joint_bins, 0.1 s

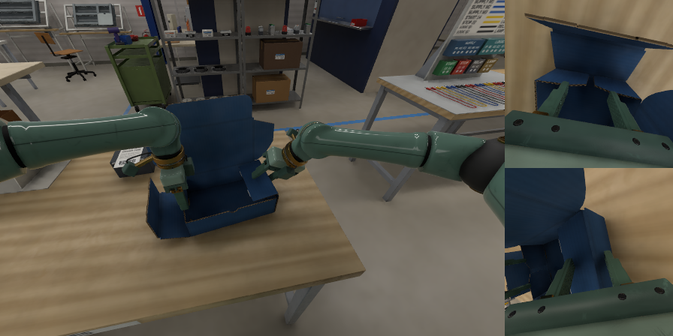R joints 89 45 -94 98 99 -52 -116, 568 -125 929, 32 51 -80, 11 -86 -50, 50. L joints 103 23 -105 85 126 -94 4, 529 109 936, -3 0 -100, 99 10 -3, 65. Torso joints 305. Base. Head -11 42. Camera 160 -15 1347, 73 -13 -67, -18 -98 0

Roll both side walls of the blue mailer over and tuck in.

133 122 122 128 118 116 142 93 128 128 128 128 128 128 128 152 128 128 128 128 128 128
